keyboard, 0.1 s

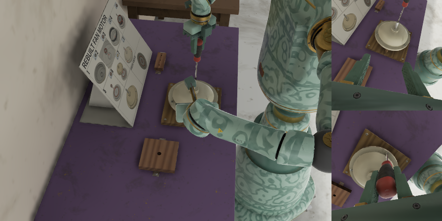R 116 874 1117, -1 100 0, 78 1 63, 26. L 82 832 784, -3 64 76, 100 -1 4, 60. Base. Camera 1090, 0 73 68, 100 0 0

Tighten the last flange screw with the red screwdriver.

R> d1 e12 x26
